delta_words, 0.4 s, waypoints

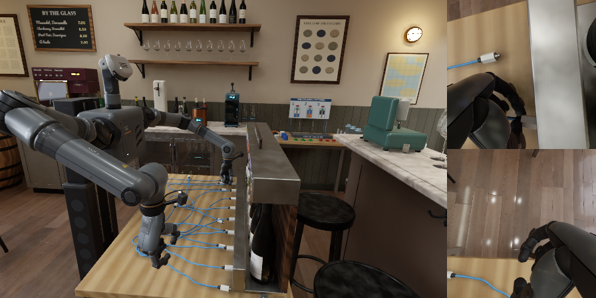R -137 455 550, 38 80 47, -46 60 -66, 11, tips 17 27 107, 26 66 109, 6 43 75, -13 41 67. L 60 608 1309, 27 74 -62, 42 -67 -61, 0, tips 13 -42 105, 25 -57 110, 6 -45 63, -14 -43 56. Base. Camera 636, 1 28 96, 100 -2 0

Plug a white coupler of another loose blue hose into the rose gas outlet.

R right 2 down 2 near 1 tipaway 0 open 1t500500500i500500500m500500500r500500499 L right 6 up 5 near 6 tipright 1 open 1t506492496i499515491m500500501r500500500 B500500499
